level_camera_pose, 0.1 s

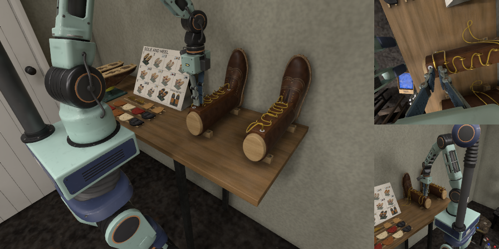R 15 365 744, 0 100 1, 66 -1 75, 13. Base. Camera 534, -4 54 84, 100 8 0
R504591436500600501566499575013 B500500500

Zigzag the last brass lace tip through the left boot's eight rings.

R503587437500600501566499575016
